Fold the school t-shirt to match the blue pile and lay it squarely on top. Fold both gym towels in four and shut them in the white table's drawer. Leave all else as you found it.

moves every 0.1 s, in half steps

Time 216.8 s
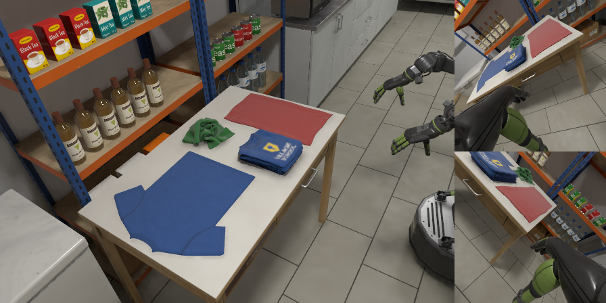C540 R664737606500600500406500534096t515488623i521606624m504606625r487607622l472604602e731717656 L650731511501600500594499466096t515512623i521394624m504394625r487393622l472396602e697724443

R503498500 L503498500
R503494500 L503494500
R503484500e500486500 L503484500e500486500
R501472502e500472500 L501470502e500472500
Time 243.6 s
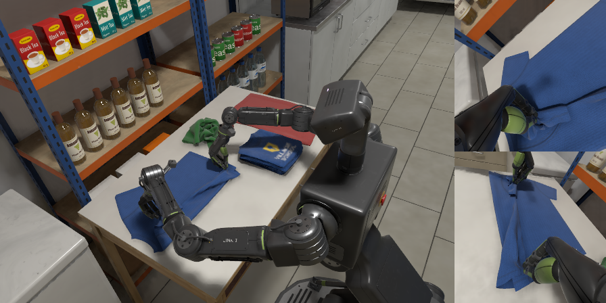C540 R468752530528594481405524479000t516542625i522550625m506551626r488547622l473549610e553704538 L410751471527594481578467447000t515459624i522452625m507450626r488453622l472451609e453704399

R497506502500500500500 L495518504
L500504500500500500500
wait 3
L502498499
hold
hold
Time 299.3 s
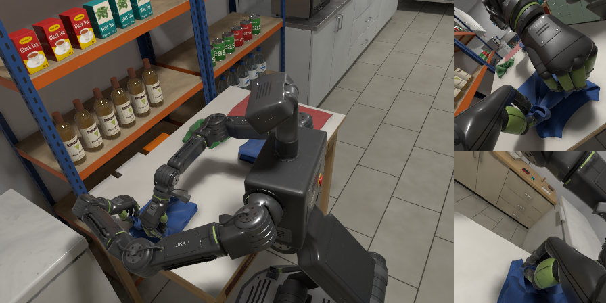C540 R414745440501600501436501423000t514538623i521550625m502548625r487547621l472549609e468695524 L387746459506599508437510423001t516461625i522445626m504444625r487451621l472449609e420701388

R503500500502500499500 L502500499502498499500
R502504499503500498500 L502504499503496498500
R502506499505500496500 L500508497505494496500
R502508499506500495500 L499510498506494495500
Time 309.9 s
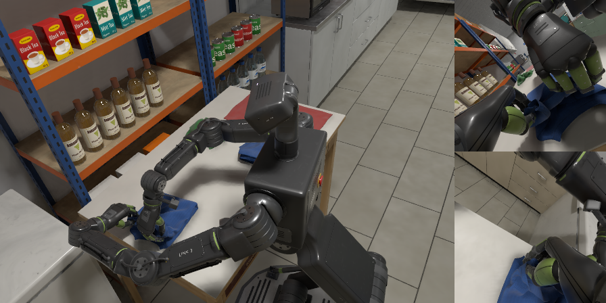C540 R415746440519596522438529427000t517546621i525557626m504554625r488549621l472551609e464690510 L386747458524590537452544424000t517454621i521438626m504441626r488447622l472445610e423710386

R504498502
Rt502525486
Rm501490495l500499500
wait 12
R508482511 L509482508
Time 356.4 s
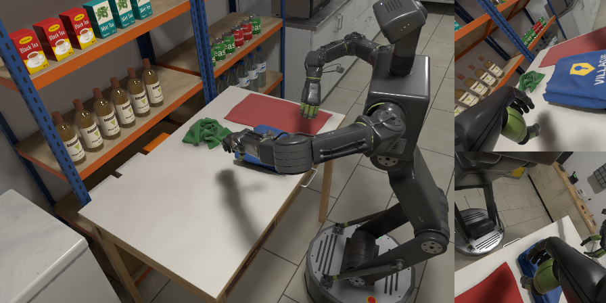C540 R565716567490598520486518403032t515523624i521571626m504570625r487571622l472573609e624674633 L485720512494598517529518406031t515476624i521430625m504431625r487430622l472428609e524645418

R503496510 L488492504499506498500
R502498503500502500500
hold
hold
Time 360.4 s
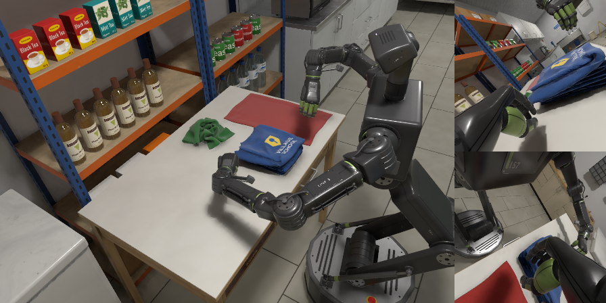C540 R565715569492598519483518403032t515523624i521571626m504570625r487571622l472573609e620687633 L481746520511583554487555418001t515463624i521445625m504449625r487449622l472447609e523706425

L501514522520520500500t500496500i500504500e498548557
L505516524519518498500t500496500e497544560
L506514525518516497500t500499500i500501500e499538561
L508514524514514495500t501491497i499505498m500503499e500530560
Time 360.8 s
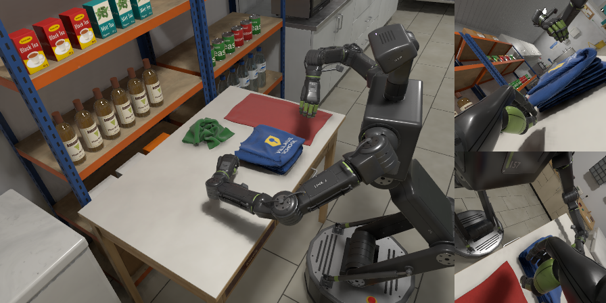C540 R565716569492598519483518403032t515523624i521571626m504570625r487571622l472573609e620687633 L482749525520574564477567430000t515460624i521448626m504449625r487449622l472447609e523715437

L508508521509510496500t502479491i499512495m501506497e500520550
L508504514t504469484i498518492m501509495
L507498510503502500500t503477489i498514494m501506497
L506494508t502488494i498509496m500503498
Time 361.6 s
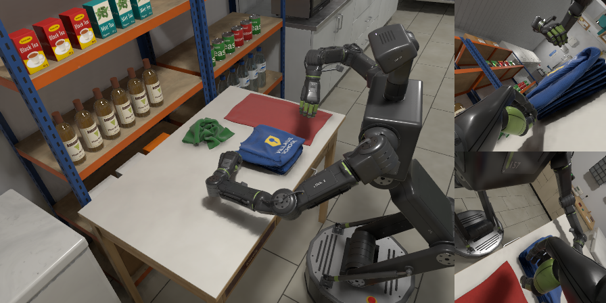C540 R565716569492598519483517403032t515523624i521571626m504570625r487571622l472573609e620687633 L485749532525571566475571434000t515458623i522448625m504451624r487449622l472447609e524720444

L508484511e504504502
L509484508t501494498i499504499m501503500r500504500l501504500
L509482508t502481492i499511495m501506498
L507484510t504470484i498518491m501509495
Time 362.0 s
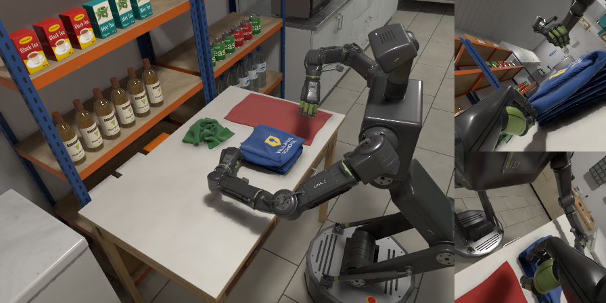C540 R565716569492598519483517403032t515523624i521571626m504570625r487571622l472573609e620687633 L487745534525571566475571434000t515456622i522449625m504451625r487451622l472450609e524720444

L508486511m501509495l500501500
L510488510
L509490508t506475486i499518491
L508492507
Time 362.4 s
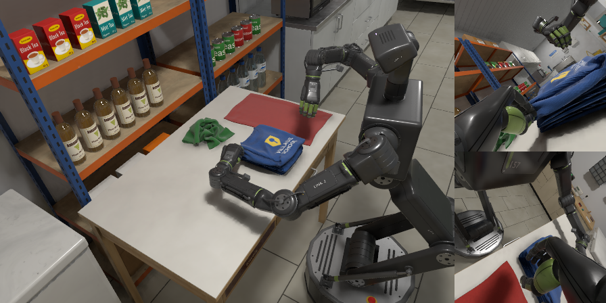C540 R565716569492598519483517403032t515523624i521571626m504570625r487571622l472573609e620687633 L488743536525571566475571434000t513453621i520449625m504451625r487453622l472451609e524720443

L508494507
hold
hold
hold
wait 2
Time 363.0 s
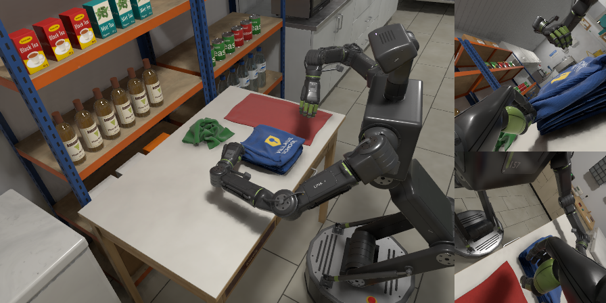C540 R565716569492598519483517403032t515523624i521571626m504570625r487571622l472573609e620687633 L489743537525571566475571434000t514453621i520449625m504451625r487453622l472451609e524720444

L498498491
L495500484
L494500479
L497500480
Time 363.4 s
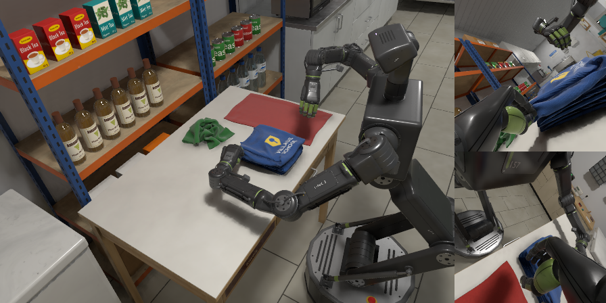C540 R565716569492598519483517403032t515523624i521571626m504570625r487571622l472573609e620687633 L488743534525571566475571434000t514453621i520449625m504451625r487453622l472451609e524720442

L501500482
L502502483
L505502484
L508504484
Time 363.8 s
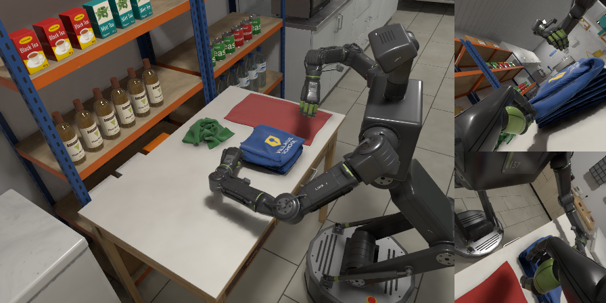C540 R565716569492598519483517403032t515523624i521571626m504570625r487571622l472573609e621687633 L488744531525571566475571434000t514453621i520449625m504451625r487453622l472451609e525721440

L510506483
L511506482t505478488i499516492m500507495r500496500l500496500
L513504480t503486493i500512495m500504497
L514504482t502494497i500507498m500502499r500497500
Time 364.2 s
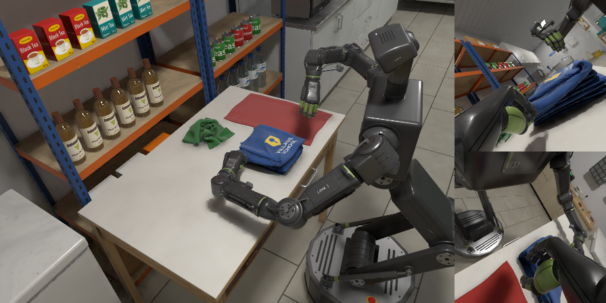C540 R565716569492598519483517403032t515523624i521571626m504570625r487571622l472573609e620687633 L490746527525571566475571434000t514452621i523449625m503451624r487449622l472448609e527722436

L514504485t501503501i500501500m501499501
L515504486t500506501i499500500
L516502488e507498480
L518500487
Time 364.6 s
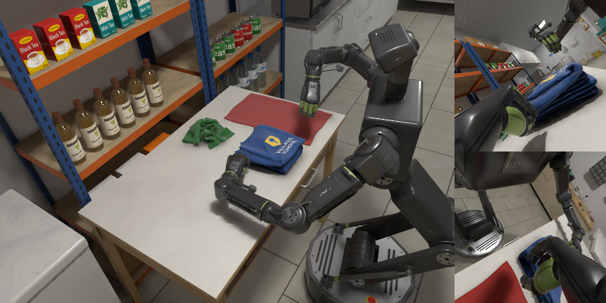C540 R565716569492598519483517403032t515523624i521571626m504570625r487571622l472573609e620687633 L493747524525570566475571434000t514456621i522448626m504451625r487449622l472447609e529723431

L518498487
L520498487
L523498490
L523498490
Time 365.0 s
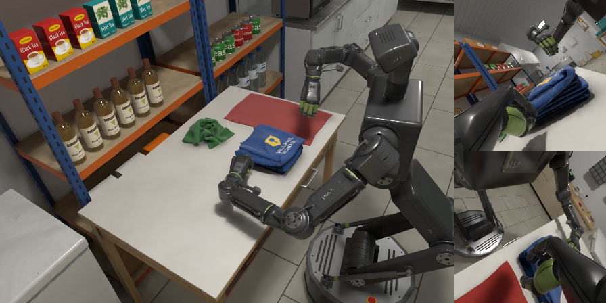C540 R565716569492598519483517403032t515523624i521571626m504570625r487571622l472573609e620687633 L497747522525571566475571434000t514457622i522448626m504450625r487449622l472447609e531723427

L521498492
L520498493i500501500
L516498495t500500501
L514498499
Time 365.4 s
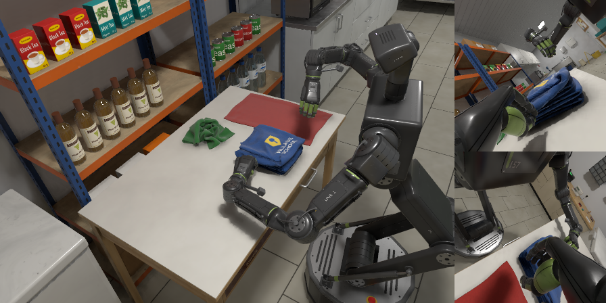C540 R565716569492598519483517403032t515523624i521571626m504570625r487571622l472573609e620687633 L501747521525570566475571434000t514457622i522448626m504450625r487449622l472447609e533724423

L512496503
L513492508i499502499m500501499
L513488510
L514486512
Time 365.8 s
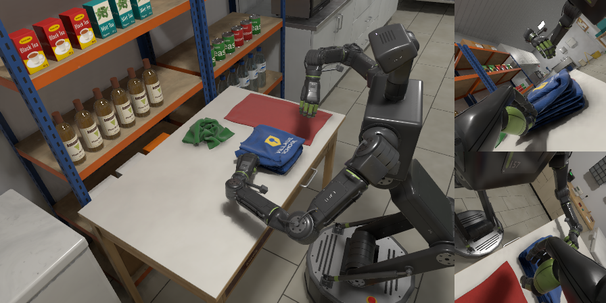C540 R565716569492598519483517403032t515523624i521571626m504570625r487571622l472573609e620687633 L503745523525570566475571434000t514457622i522448626m504450625r487449622l472447609e533724423

L512486513t500495498i499505498m500503499r500504500l500504500
L512488513t502482492i499512495m501507497
L511490514t504471485i498518491m501510495
L511490514t505472485e496494501
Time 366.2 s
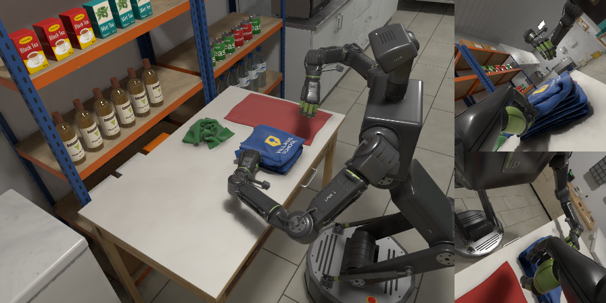C540 R565716569492598519483517403032t515523624i521571626m504570625r487571622l472573609e620687633 L506743526525570566475571434000t513452621i521450625m502451625r487453622l472451609e533724423

hold
Lt507476487
L502498499i499517492
hold
L502498499m503509495
L496498491t505487493i499509495m502504497r500495501l499495501
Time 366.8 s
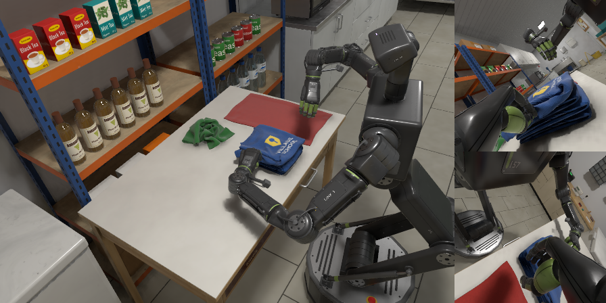C540 R565716569492598519483517403032t515523624i521571626m504570625r487571622l472573609e620687633 L506743526525570566475571434000t513450621i521450625m502451625r487453622l472451609e532723423

L491498482t503508501i500492500m502491500r500490500l499488501
L486496475t502522504i501485501m501483501r499478502l500482500
L485492474498498501500t501523504i500487501m500488501r500485500
L484488475494494502500i499490500m501489500r500490499l501493499
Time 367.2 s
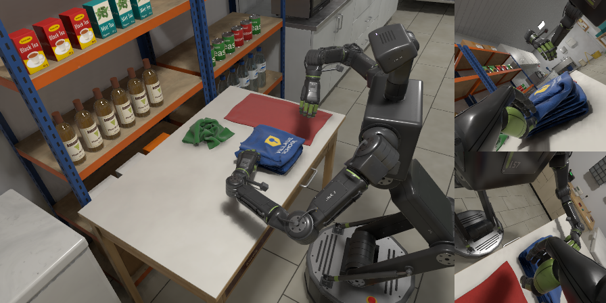C540 R565716569492598519483517403032t515523624i521571626m504570625r487571622l472573609e620687633 L503742522524571566476571434014t515467624i522437626m503438626r487435623l472435610e533722421

L485482476490490503500r501497499l501495500
L484474479486484505500
L484466482482482506500i500499500r500499500l500497500
L484462489479480506500
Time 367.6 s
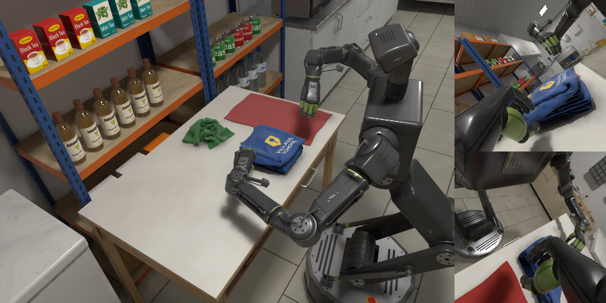C540 R565716569492598519483518403032t515523624i521571626m504570625r487571622l472573609e620687633 L499738517516578561481563424025t515474624i521433625m504433625r488432622l473430610e533716415

L486464495478478504500
L492466499478476501500
L493466500480476500500e489450486
L492466503480476500500e489448488
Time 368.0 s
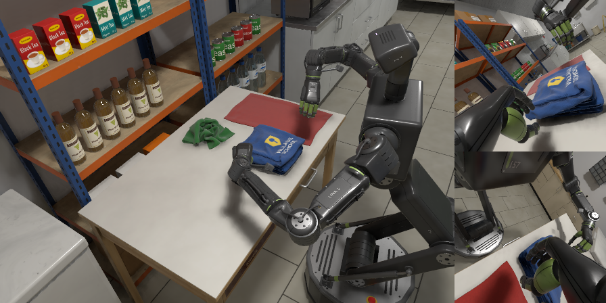C540 R565716569492598519483518403032t515523624i521571626m504570625r487571622l472573609e620687633 L496731516505587549494549413026t515474624i521433625m504433625r487432622l472430609e531706411

L492468503479476498500
L494470505480478497500
L492470506482478499500
L492472506483480500500
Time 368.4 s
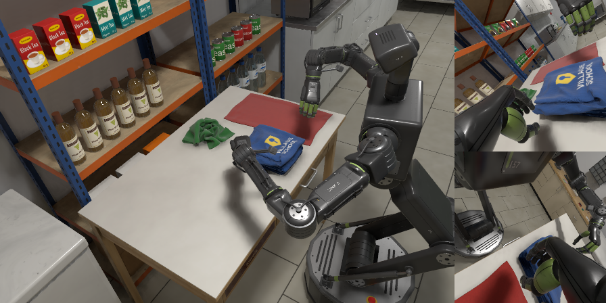C540 R565716569492598519483518403032t515523624i521571626m504570625r487571622l472573609e620687633 L493725517499594535510535407026t515474624i521433625m504433625r487432622l472430609e528696411

L494474505484482499500
L494478505484482499500
L496480505487484500500
L498484507490488500500
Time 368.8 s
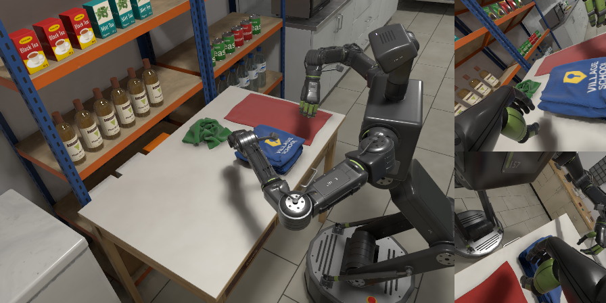C540 R565716569492598519484518403032t515523624i521571626m504570625r487571622l472573609e620687633 L491721518495597524522525406026t515474624i521433625m504433625r487432622l472430609e525691414

L498488504490490500500
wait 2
L502498499
hold
R499498498t500504500i500495500m500496500r500496500l500496500 Lt500494500i500504500m500504500r500505500l500505500
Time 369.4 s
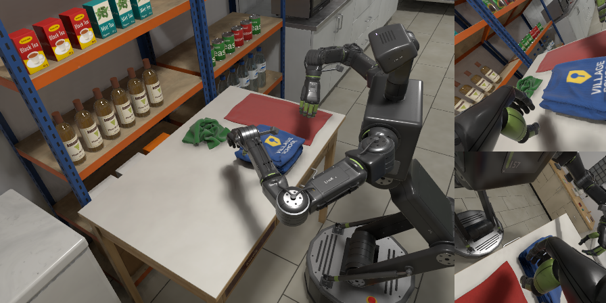C540 R565716569492598519483518403032t515523624i521571626m504570625r487571622l472573609e620687633 L491720518494598520526521406026t515474624i521433625m504433625r487432622l472430609e524690416

R489498496499502498500t501508499i500494499m500498500 L500502497503502500500
R477498490499504498500t500503500i500496500m500497500 L496508495506506501500i500505500m500504500r500505500l500505500
R467500482497506500500t501509498i500494498m500497499 L495512494507510500500t500495500i500505500m500505500r500505500l500506500
R460500480497506500500t500498500i500501500m499500500 L495516494507510500500t500496500i500505500r500505500l500506500
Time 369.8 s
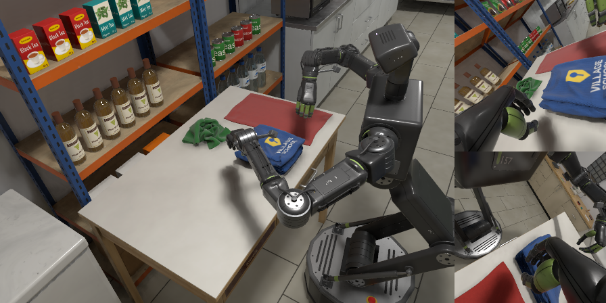C540 R561716567493598518481516403022t515529624i521565625m504567625r487567622l472569610e615688632 L490721518495597523522524405015t515468624i521438625m504438625r487438622l472436609e525691415

R454498479497506500500i500501500m500499500 L492518493510512500500t500496500i500505500m500505500r500505500l500506500
R449498479497508500500t499496501m500500501 L492520493511514502500i500502500m500502500
R442500476497508500500 L491522494511514502500t501492497i500504498m500502499r500502500
R439500476496508501500 L492524496513514500500t500498500i500502500m500502500
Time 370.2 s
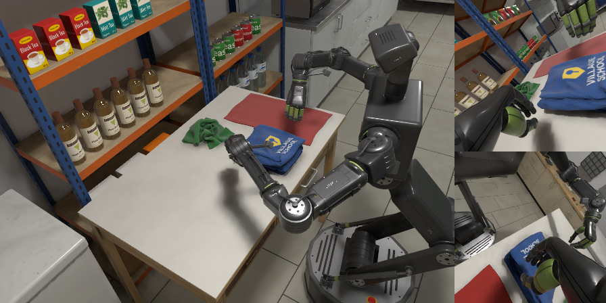C540 R549716562495599516476515404024t515527624i521566625m504566625r487567622l472569610e604688628 L488726517497595531513531406005t515463624i521443625m504442625r487443622l472442609e526696413

R436502475496510501500 L492526499516516501500t501493498i500504499m500502500
R434502475494510499500 L492526499516518501500t501487495i499507498m500504499
R431502475494510499500 L490528500514518502500t500502500i500499500m500499500
R430502477494510499500e452496469 L491528502514518502500t500498500i500501500m500501500
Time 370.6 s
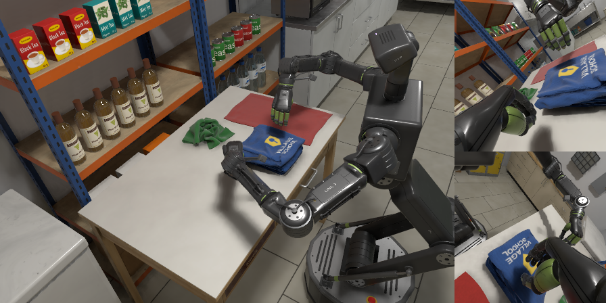C540 R534717556498599512469511405024t515527624i521566625m504566626r487567622l472569610e593689622 L486732517501591541501541409000t515456622i521446624m504445624r487443622l472442609e527703415

R430502480496512501500 L492528503516520501500t500503501i500500501m500499500
R430502480496512501500 L492528503516520501500t501498500i500502500
R432506479494510499500 L492528506516518501500t500504502i500499501m500500501e494528532
R431506482494510499500 L492528506514518499500
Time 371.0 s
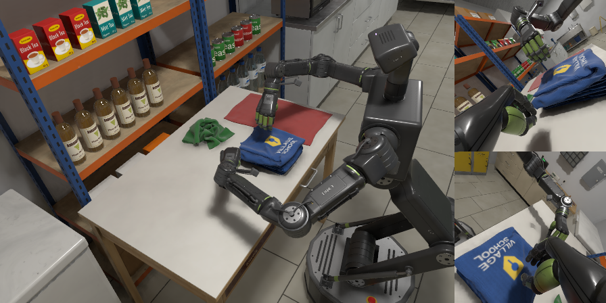C540 R519718551500600509462508408024t515527624i521566625m504566626r487567622l472569610e583689615 L484738518508585551489552415000t515459623i521446625m504444625r487443622l472442609e527710421

R429508486496514501500 L494526509513518498500
R428512487494516502500 L495526514513518498500i500499500
R430520487494516502500 L497524520513516498500
R434526489492516503500 L500522523512516496500
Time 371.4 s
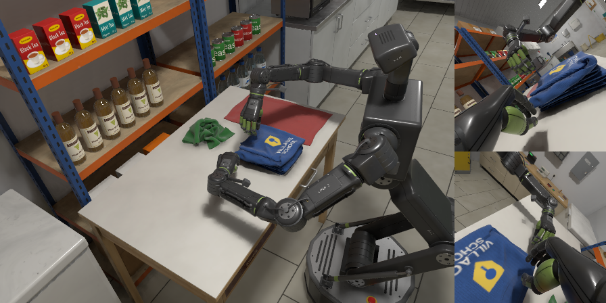C540 R503721548501600505452504412024t515527624i521566625m504566626r487567622l472569610e574690606 L482744521517579559479561423003t515462625i521444626m504444626r487443622l472442609e525716431

R450530493494516502500 L502520523512516496500
R465532496494514502500 L502518523510514497500
R480534497 L502516523509512498500
R493534498498504501500 L503514520509510498500
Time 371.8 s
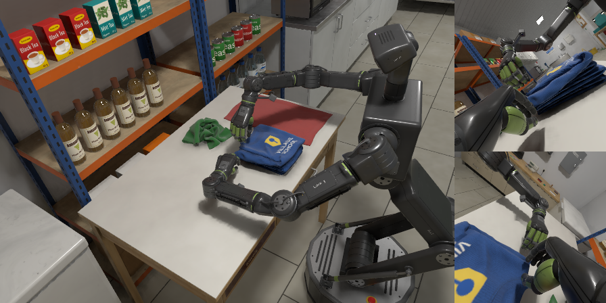C540 R494728547501600500444501417024t515527624i521566625m504566626r487567622l472569610e571694601 L482748526525574563473568431003t515462625i521444626m504444626r487443622l472442609e523718443

R499532498e503516498 L505512516506508498500
R503530500e503510500 L505508514504506499500
R503518500 L503502508503504500500
R503504500 L502498503
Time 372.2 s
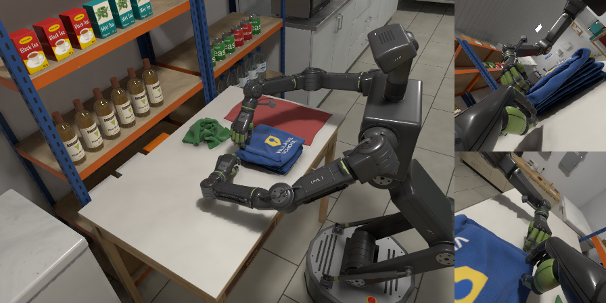C540 R493735546501600500444500417024t515527624i521566625m504566626r487567622l472569610e572696601 L483751529529571565470571436003t515462625i521444626m504444626r487443622l472442609e522718450

hold
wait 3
R504498502 L504498502
hold
R504498502 L506498501
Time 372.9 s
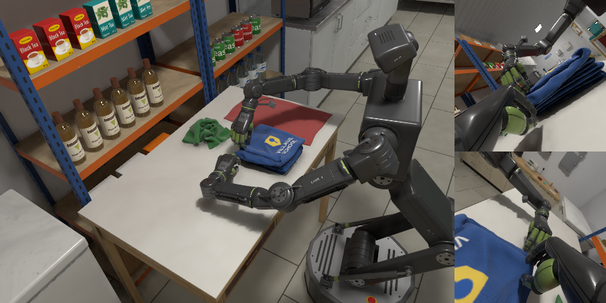C540 R493735546501600500444500417024t515527624i521566625m504566626r487567622l472569610e572696601 L483751529529571564470571436003t515462625i521444626m504444626r487443622l472442609e522718451

hold
hold
R504500499
R506502498
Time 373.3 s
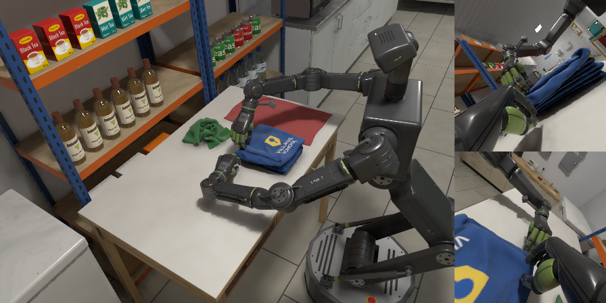C540 R493735546501600500444500417024t515527624i521566625m504566626r487567622l472569610e572696601 L483751529529571564470571436003t515462625i521444626m504444626r487443622l472442609e523718450

R510504497
R512506496
R510506497
R508506497
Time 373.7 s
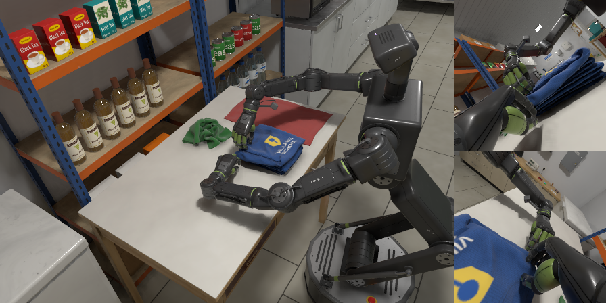C540 R495737545500600500444500417023t515527624i521566625m504566626r487567622l472569610e573697602 L483751529529571564470571436003t515462625i521444626m504444626r487443622l472442609e523718450

hold
hold
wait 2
R503500500
hold
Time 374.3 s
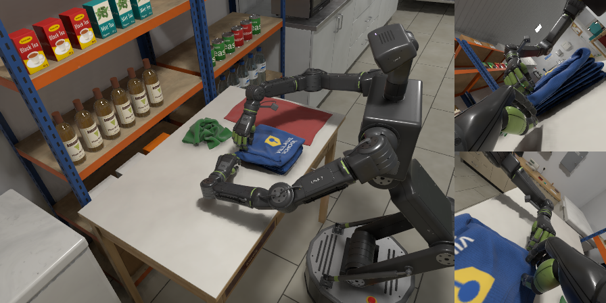C540 R495737545501600500444500417023t515527624i521566625m504566626r487567622l472569610e573698602 L483751529529571564470571436003t515462625i521444626m504444626r487443622l472442609e523718450

R503502500
R503502500
R503502500
R503502500
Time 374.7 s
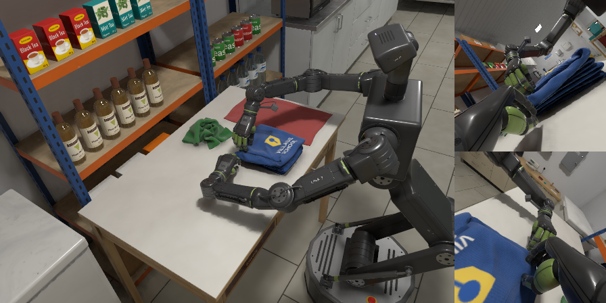C540 R495738545501600500444500417023t515527624i521566625m504566626r487567622l472569610e573698602 L483751529529571564470571436003t515462625i521444626m504444626r487443622l472442609e523718450

R503502500
R503502500
R503502500
R503502500
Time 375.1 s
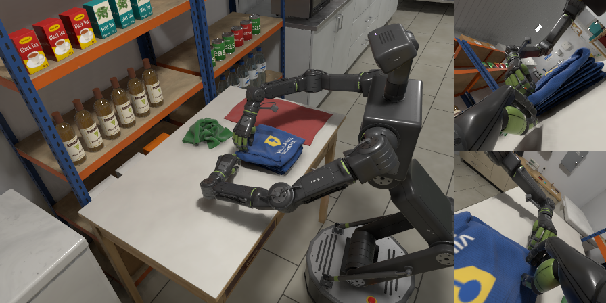C540 R495739545500600500444500417023t515527624i521566625m504566626r487567622l472569610e573699602 L483751529529571564470571436003t515462625i521444626m504444626r487443622l472442609e523718450

R504502502
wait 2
R501502502i500501500m500501499
hold
Ri500501501
hold
Rt500503500i500499500r500495500l500495500
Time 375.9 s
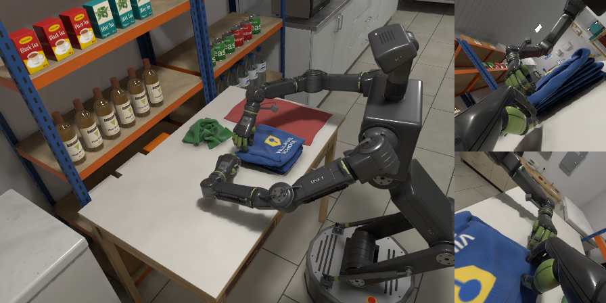C540 R495739545500600500444500417024t515528624i521566626m504567624r487567622l472569610e573699602 L483751529529571564470571436003t515462625i521444626m504444626r487443622l472442609e523718450

Rt501512497i500495498m500498500
R503502500t502524492i500488496m500494498
Rt504532486i499483494m500491497r500498500l500498500
Rt503524489m500492498l500498500
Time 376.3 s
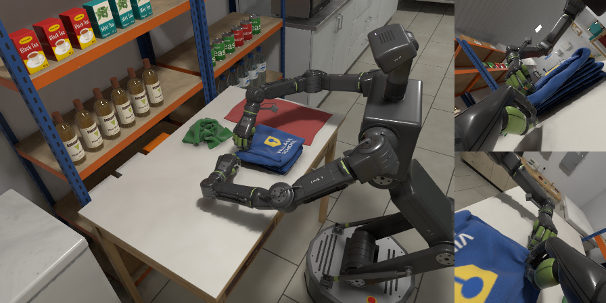C540 R495739545501600500444500417000t516545619i521559623m504561623r487562622l472564610e573699602 L483751529529571564470571436003t515462625i521444626m504444626r487443622l472442609e522718450

Ri499489496r500498500l500498500
R503500500t503517492i500487496m501494499r500497500l500497500
Rt503518491r500497500l500497500
Rt503519491i500485495m501493498r500497500l500497500
R502502499t502520490m500493498r500497500l500497500
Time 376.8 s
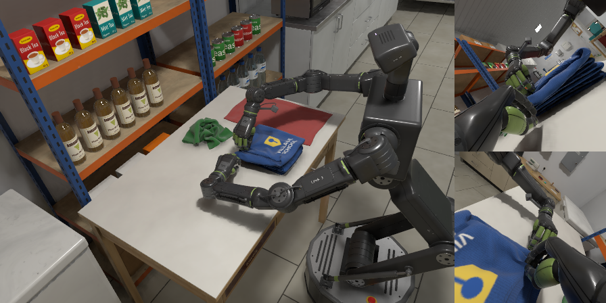C540 R495739545500600500443500418000t517545620i521559624m505560624r487558622l472560610e573699602 L483751529529571564470571436003t515462625i521444626m504444626r487443622l472442609e523718450

Ri499484494m500492497
Rt502521489r500498500l500498500
Ri499483494m500492497
Rr500499500
hold
R503502498500500500500t502523488i498483493m501492497r500499500l500499500
hold
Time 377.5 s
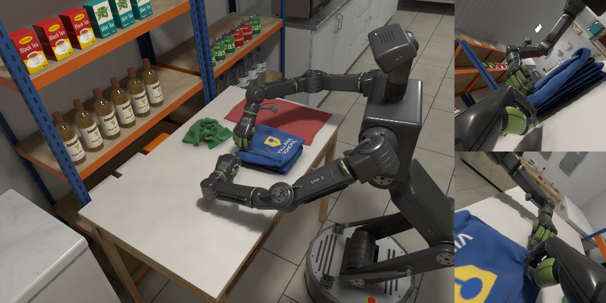C540 R495739545500600500443500418000t517545621i521558625m504558624r487555622l472557610e573699601 L483751529529571564470571436003t515462625i521444626m504444626r487443622l472442609e523718450

R502502499m500492497r500499500
Rt503523488i500482493r500499500l500499500
R502502499m500492496
hold
R502502499t503524488m501491497r500499500
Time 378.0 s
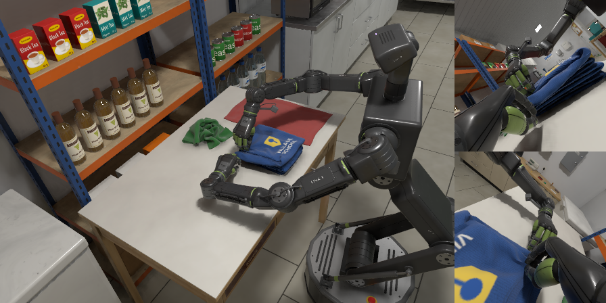C540 R495739545500600500443500418000t516545621i520559625m504558625r487554622l472556610e573699601 L483751529529571564470571436003t515462625i521444626m504444626r487443622l472442609e522718450

hold
Rm501491496l500499500
Rt503525487i499481492r500499500
R502502499
Ri500480492
Rm500491496
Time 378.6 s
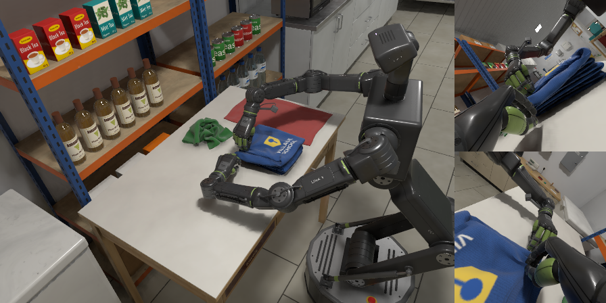C540 R495739545500600500443500418000t516545621i520559625m504557625r487552622l472555610e573699601 L483751529529571564470571436003t515462625i521444626m504444626r487443622l472442609e522718450

hold
Rl500499500
R503496500500500500500
R504494499m501492496r500499500
